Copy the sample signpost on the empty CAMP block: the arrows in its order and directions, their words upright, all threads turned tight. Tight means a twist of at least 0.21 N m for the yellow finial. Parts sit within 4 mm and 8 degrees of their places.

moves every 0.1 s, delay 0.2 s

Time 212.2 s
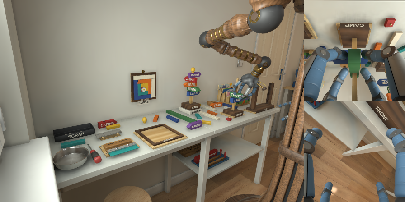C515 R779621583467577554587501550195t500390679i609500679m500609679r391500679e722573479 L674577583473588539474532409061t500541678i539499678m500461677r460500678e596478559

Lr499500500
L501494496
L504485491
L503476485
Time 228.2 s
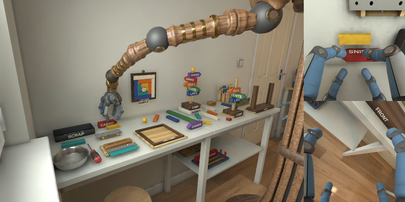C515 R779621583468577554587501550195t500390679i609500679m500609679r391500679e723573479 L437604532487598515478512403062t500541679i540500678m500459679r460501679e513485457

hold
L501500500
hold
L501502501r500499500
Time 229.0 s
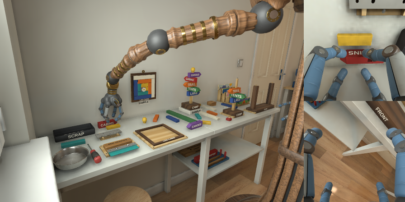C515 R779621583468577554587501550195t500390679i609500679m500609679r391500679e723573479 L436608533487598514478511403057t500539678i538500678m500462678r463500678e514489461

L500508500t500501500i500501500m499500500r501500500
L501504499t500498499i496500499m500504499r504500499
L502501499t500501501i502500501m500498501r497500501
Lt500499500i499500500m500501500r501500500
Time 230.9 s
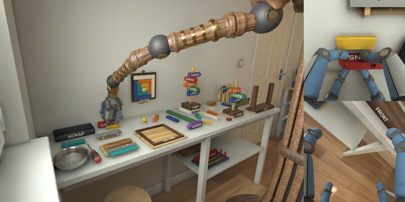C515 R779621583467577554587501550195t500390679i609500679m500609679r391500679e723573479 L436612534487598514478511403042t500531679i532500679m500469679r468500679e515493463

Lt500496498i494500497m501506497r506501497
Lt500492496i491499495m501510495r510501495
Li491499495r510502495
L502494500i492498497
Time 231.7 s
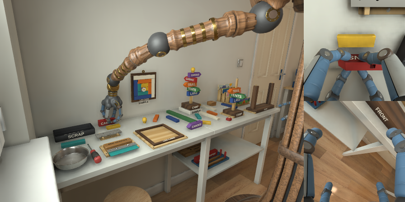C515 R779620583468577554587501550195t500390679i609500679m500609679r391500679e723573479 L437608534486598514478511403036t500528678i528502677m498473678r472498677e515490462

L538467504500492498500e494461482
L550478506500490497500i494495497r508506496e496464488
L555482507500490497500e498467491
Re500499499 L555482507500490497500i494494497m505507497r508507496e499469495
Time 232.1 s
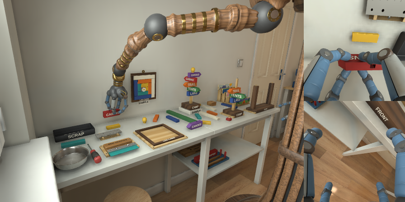C515 R779621583467577555587501550195t500390679i609500679m500609679r391500679e723573479 L451592535486598513488512401036t500528678i527502677m498473678r472498678e511469452

L554482507500489497500e500472499
Re499501501 L555483506500489497500e501484494
L555481507500489497500e501488493
L555482507499490497500
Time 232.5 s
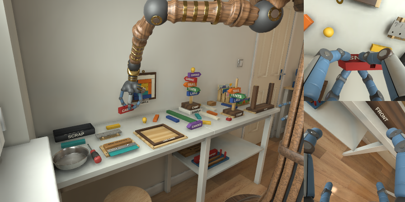C515 R779621583467577555587501550195t500390679i609500679m500609679r391500679e723572479 L474585538487599511505512401036t500528678i528501677m498473678r472498678e511456449

L554481508499490497500
L554483508500489497500i494494498m506507497r508508497e502482509
L554482509500489498500
L554481510499489498500
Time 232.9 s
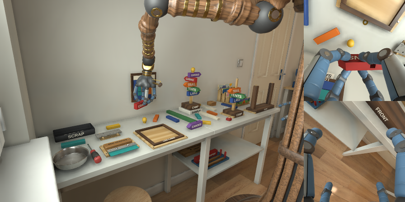C515 R779621583468577554587501550195t500390679i609500679m500609679r391500679e723573479 L498578541489599509521511403036t500528678i528501677m498473678r472499678e512448449

L554482510499490497500e502489516
L553482510500490497500i493493497m507507497e503489519
L554483511500489498500e503490521
L553482513499489498500e503492524
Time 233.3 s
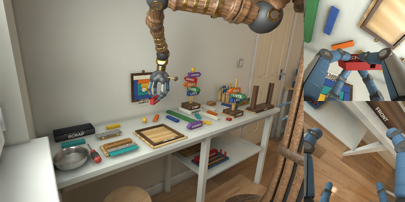C515 R779621583468577554587501550195t500390679i609500679m500609679r391500679e723573479 L518571545490599507535510407036t500528678i528501677m498473678r472499678e513443454

L553482514499490498500e504493528
L553482514500489498500e505494529
L552482514500489498500e506496530
L551482515499489498500e507497533
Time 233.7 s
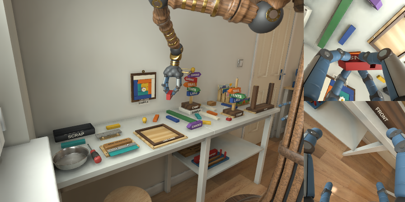C515 R779621583468577554587501550195t500390679i609500679m500609679r391500679e723573479 L541564551491599505550509414036t500528678i528501677m498473678r472499678e514439464

L551483516499489498500e509497536
L551482517499490498500e511497538
L551482518499490498500e512497538
L551482519500489498500e515498540
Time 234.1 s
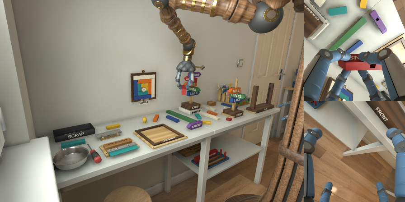C515 R779621583468577554587501550195t500390679i609500679m500609679r391500679e723573479 L563556558493600503565507424036t500528678i528501677m498473678r472499678e517436478

L550483519500489499500e516499540
L550483520499490499500e519499542
L550483521499490498500e521498541
L549483522500489498500e523498539
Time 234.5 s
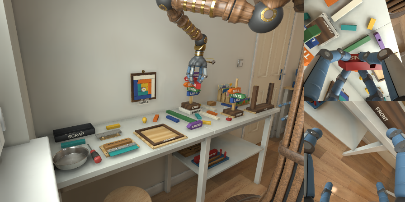C515 R779621583468577554587501550195t500390679i609500679m500609679r391500679e723573479 L585549566494600501576505436036t500528678i528501677m498473678r472499678e523434495

L548482522500489499500e526497539
L548482522499490499500e527498538
L549482522499490499500e529498537
L549483522500489499500e530499535
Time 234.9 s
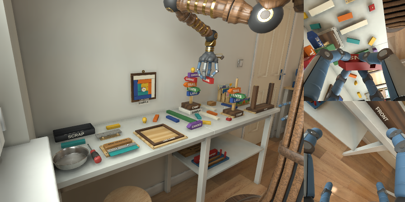C515 R779621583468577554587501550195t500390679i609500679m500609679r391500679e722573479 L607541576496600499586503449036t500528678i528501677m498473678r472499678e534433512

L548483522500489499500e532498533
L547483521500490499500e534498532
L548482521500490499500e535498530
L548484521500490498500e535500528
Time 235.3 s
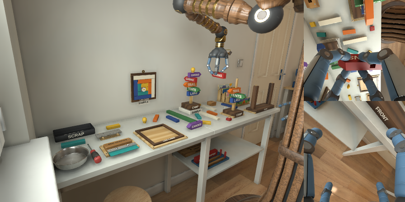C515 R779621583468577554587501550195t500390679i609500679m500609679r391500679e723573478 L628534587498600497593501464036t500528678i528501677m498473678r472499678e548431528

L547490520500491499500e536503527
L541496516500494499500e534505524
L530501510500497499500
L518503505
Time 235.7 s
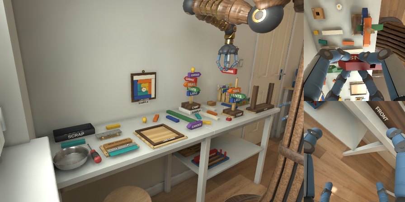C515 R780621583467577554587501550195t500390679i609500679m500609679r391500679e722573478 L651529597499600496598500478036t500528678i528501677m498473678r472499678e568431544

L507502501
hold
hold
hold
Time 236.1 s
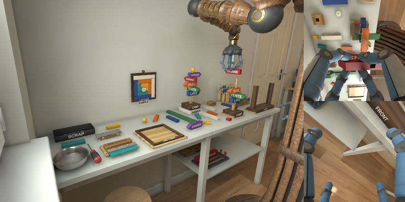C515 R779621583467577554587501550195t500390679i609500679m500609679r391500679e722573478 L656530599500600496598499479036t500528678i528501677m498473678r472499678e572433546

hold
hold
L499500497
L498500497
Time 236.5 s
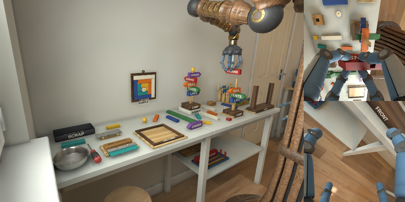C515 R780621583467577554587501550195t500390679i609500679m500609679r391500679e723573479 L656530599500600496598499479036t500528678i528501677m498473678r472499678e572433546

hold
hold
hold
L508504501499500501500
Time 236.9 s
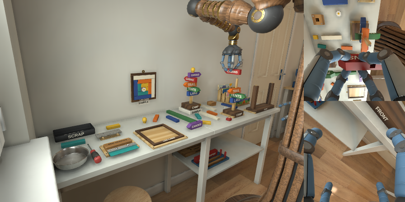C515 R779621583467577554587501550195t500390679i609500679m500609679r391500679e723573478 L656530598500600496598499479036t500528678i528501677m498473678r472499678e571433546

L516510504498500502500
L517512505498500502500
L512511503499500502500
L505510500e510505506
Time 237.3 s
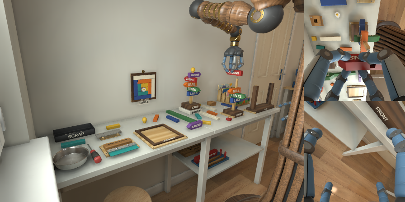C515 R780621583467577554587501550195t500390679i609500679m500609679r391500679e723573478 L661534600498600493598501479036t500528678i528501677m498473678r472499678e578436550

L500510499e504505503
L499510498e501507502
L499512498e500509502
L500517499e502510503
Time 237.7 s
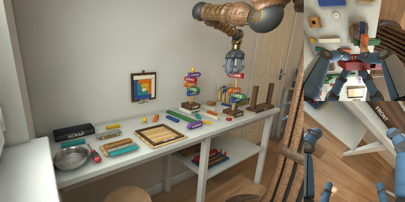C515 R779621583467577554587501550195t500390679i609500679m500609679r391500679e722573478 L662539600497600493598502479036t500528678i528501677m498473678r472499678e580439552

L500524499e502515504
L499530498e503519505
L499531498e503521505
L499524498e501517503
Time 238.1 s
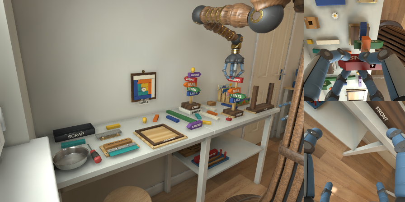C515 R780621583467577554587501550195t500390679i609500679m500609679r391500679e722573478 L663547601497600493598502479036t500528678i528501677m498473678r472499678e581442553

L499515498e501511502
L500506498e501504501
hold
hold
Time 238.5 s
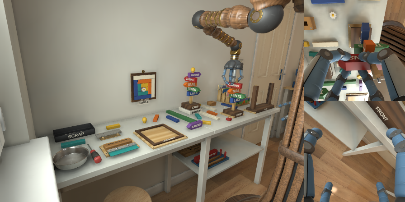C515 R779621583467577554587501550195t500390679i609500679m500609679r391500679e722573478 L662557600497600493598502479036t500528678i528501677m498473678r472499678e581449554

hold
Lt499496498i495496498m504505498r506504497
Lt500499499i498498499m502502499r502502499
Lt500501500i501500500m500499500r499500500
Lt500501500m500499500
Lt500502500i502499500m501498500r498501500
Lt500503500i503499500m501498500r498501500
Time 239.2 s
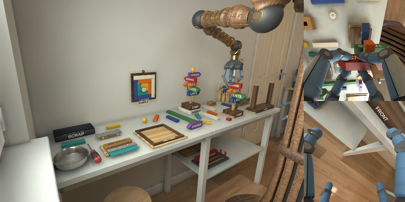C515 R779621583467577554587501550195t500390679i609500679m500609679r391500679e722573478 L662557600497600493598502479039t500530678i529502678m497471678r471498678e581449554

Lt500506500i507499500m501493500r493501500
Lt500513500i514499500m502487500r487501500
Lt500513501i514499501m501486501r486501501
hold
Lm501494501
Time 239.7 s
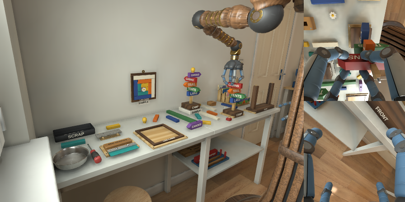C515 R779621583467577554587501550195t500390679i609500679m500609679r391500679e722573478 L662557600497600493598502479052t500537678i535501677m499465678r464499678e581449554

Lr498501500
L499497499
L499489500
L497479500
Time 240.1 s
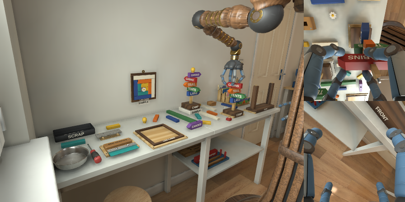C515 R779621583467577554587501550195t500390679i609500679m500609679r391500679e722573478 L662557600497600493598502479071t500546679i545500678m500455679r455500679e581449554

L486474497503500499500
L471475494506500498500e470478482
L457484490508500497500e458479474
L450494487510499497500e452484468
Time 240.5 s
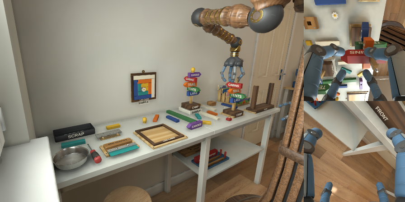C515 R780621583467577554587501550195t500390679i609500679m500609679r391500679e722573478 L660550601497600495598502479072t500546679i545500678m500454679r454500679e578445552

L449503482509499497500e451491465
L453509477507500496500e452498463
L457514473506500496500e455502462
L460517469505499496500e458506461
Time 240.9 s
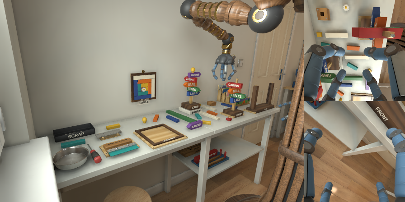C515 R779621583467577555586501550195t500390679i609500679m500609679r391500679e723573479 L638547595502599510598500480072t500546679i545500678m500454679r454500679e552436534

L463519466503499496500e461509461
L465521465502500496500e463511460
L466522464502500496500e468513460
L468523463501500496500e469515458
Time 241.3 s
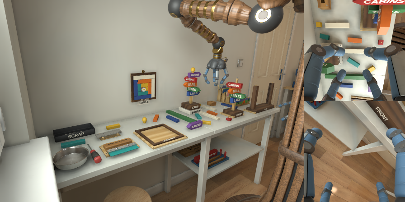C515 R779621583467577554586501550195t500390679i609500679m500609679r391500679e723573479 L622554584508598517598496480072t500546679i545500678m500454679r454500679e539438521

L469523463501500496500e472514457
L470524463501500496500e475515456
L471525462500500496500e478514456
L472525462500500496500e481512456
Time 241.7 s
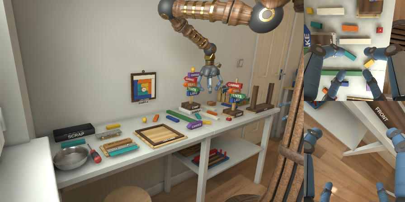C515 R779621583467577554586501550195t500390679i609500679m500609679r391500679e723573479 L608564568514597519597490480072t500546679i545500678m500454679r454500679e525444502

L472524462500499496500
L472524462500499497500
L472525462500500497500e489508456
L473525463500500496500e493505460
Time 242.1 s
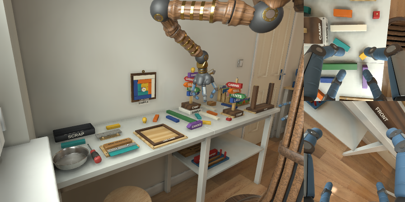C515 R779621583467577555586501550195t500390679i609500679m500609679r391500679e723573479 L594576550521596520597483480072t500546679i545500678m500454679r454500679e514452476

L472525463500500496500e494512454
L473526464500500497500e494528440
Re500500501 L477529468500500497500e498538442
L483531474500500497500e503542453
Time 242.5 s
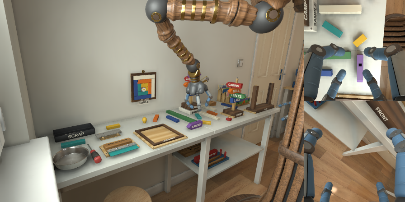C515 R779621583467577554586501550195t500390679i609500679m500609679r391500679e723573479 L581588534526594521595478480072t500546679i545500678m500454679r454500679e511458453

L491527486e503533472
L499521495
L502511500
hold
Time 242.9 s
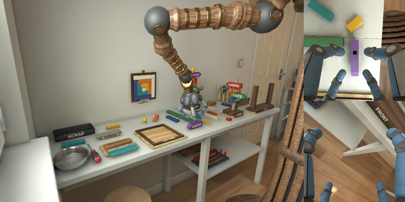C515 R779620583468577555587501550195t500390679i609500679m500609679r391500679e723573479 L575600525530593521594474480072t500546679i545500678m500454679r454500679e512473439

hold
hold
L501499499
hold
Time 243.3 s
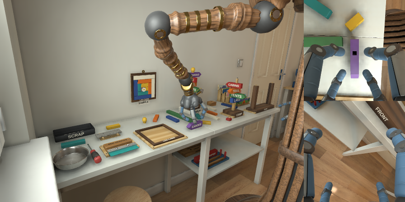C515 R779621583467577554587501550195t500390679i609500679m500609679r391500679e722573479 L575602525529593521595475480072t500546679i545500678m500454679r454500679e512473439

hold
L502499501
hold
hold
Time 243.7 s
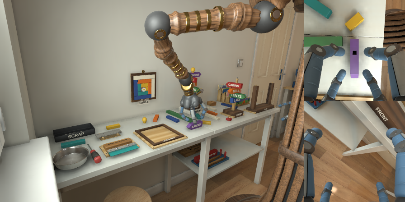C515 R779621583467577554587501550195t500390679i609500679m500609679r391500679e722573479 L575602525529593521595475480072t500546679i545500678m500454679r454500679e512474439

hold
L503508500t500495500i496500501m500506500r505500500
L504517500
L504521500499499500500t500495500i495500500m500506500r505500500e504527497
L503520501t500498499i497500499m500503499r503500499e506532489
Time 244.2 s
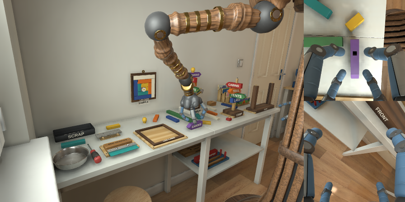C515 R779621583467577555587501550195t500390679i609500679m500609679r391500679e722573479 L576605525530593521595475480067t500543679i544500679m500457679r456500679e512477440

L502516501t500495498i492500497m500507497r507500497e506526492
L502511500t500499500i498500500m500502500r502500500e503513500
L502505500t500497500i495500499m500505499r505500499e501506500
L502501500t500495499i493500498m500508498r507500498e500502500
